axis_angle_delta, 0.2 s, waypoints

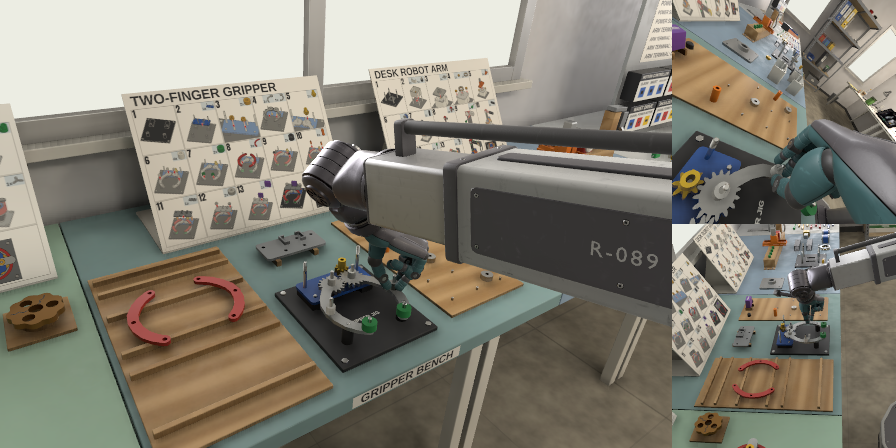R 602 -23 52, 0 0 -100, -19 -98 0, 7, tips 15 37 122, 24 64 123, 6 55 122, -7 29 67, -17 31 59. Base. Camera 83 401 510, 75 -45 -48, -49 -87 5

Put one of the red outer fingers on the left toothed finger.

position: 0.0 0.0 0.0; gripper: 2.3; thumb: 0.0 -0.9 0.0; index: 0.0 0.8 0.0; middle: 0.0 1.1 0.1; ring: -0.1 0.0 0.4; little: 0.0 0.0 0.4
base: 0.0 0.0 0.0
